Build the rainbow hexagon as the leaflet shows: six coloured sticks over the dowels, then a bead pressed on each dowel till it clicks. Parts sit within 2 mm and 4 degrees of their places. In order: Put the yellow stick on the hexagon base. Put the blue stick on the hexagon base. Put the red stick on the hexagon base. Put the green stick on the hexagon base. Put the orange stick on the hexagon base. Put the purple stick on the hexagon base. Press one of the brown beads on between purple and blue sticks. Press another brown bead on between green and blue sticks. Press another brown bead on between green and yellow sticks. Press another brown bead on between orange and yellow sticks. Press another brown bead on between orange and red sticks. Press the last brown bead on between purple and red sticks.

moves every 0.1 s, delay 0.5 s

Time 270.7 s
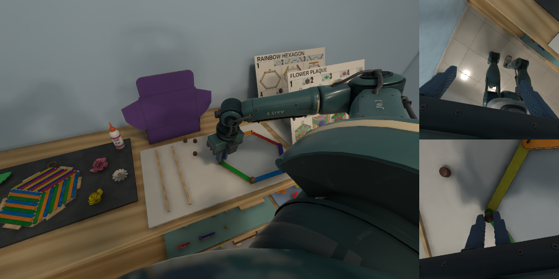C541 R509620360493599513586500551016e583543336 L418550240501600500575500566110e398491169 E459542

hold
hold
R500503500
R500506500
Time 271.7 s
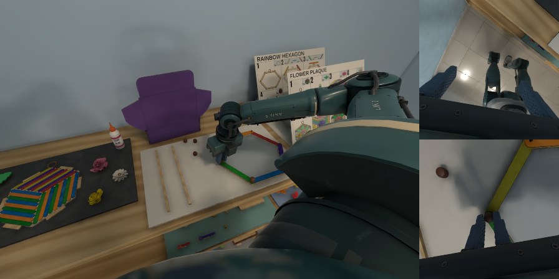C541 R509622360492599513586500551016e583544337 L418550240501600500575500566110e398491169 E459542

R501504500
R501501499499500500510
hold
R500500500
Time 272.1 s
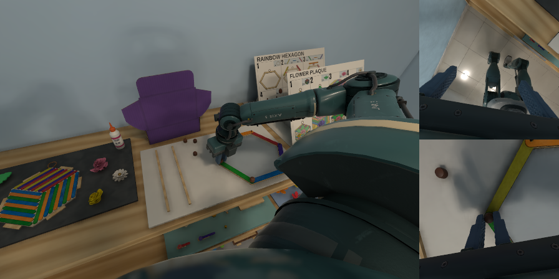C541 R509623361492599513586500551016e582544337 L418550240501600500575500566110e398491169 E459542

hold
R499498500
R500491500
R499484501
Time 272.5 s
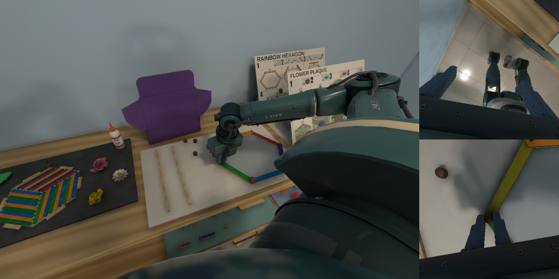C541 R509623360492599513586500551018e583544337 L418550240501600499575500566110e398491169 E459542

R494485505500501500500
R487491511500502500500
R478495519500503500500e478501514
R470497525500504500500e469501518
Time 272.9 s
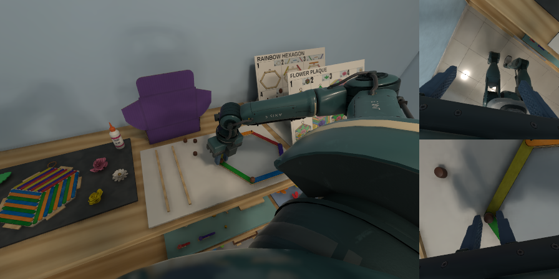C541 R509623360492599513586500551026e583544336 L418550240501600500575500566110e398491168 E459542

R464498530500505500500
R463500531500505500500
R462499532501504500500
R462499532501504500500
